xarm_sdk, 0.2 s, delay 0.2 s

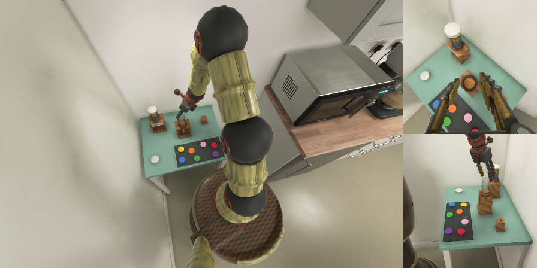R 613 -24 251, 36 22 -91, 51 -86 0, 54. Camera 36 159 1083, 41 -23 -88, -49 -87 0
arm.set_servo_cartesian([612.6, -23.8, 251.3, 179.9, -25.0, 31.0])
arm.set_gripper_position(345)

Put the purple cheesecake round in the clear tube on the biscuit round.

arm.set_servo_cartesian([605.8, -26.7, 259.9, 179.9, -25.0, 31.0])
arm.set_gripper_position(344)
